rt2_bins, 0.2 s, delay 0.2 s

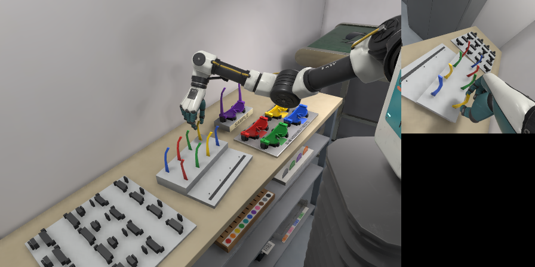R 511 -431 122, -3 -5 -100, 46 88 -6, 13, tips 15 27 124, 15 67 125, 6 43 74, -10 40 66, -22 39 59. Base. Camera 352 462 697, 14 -81 -56, -99 -11 -9

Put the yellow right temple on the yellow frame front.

0 129 128 127 128 128 128 219 128 128 128 128 128 128 128 128 128 128 128 128 128 128 128 128 128 128
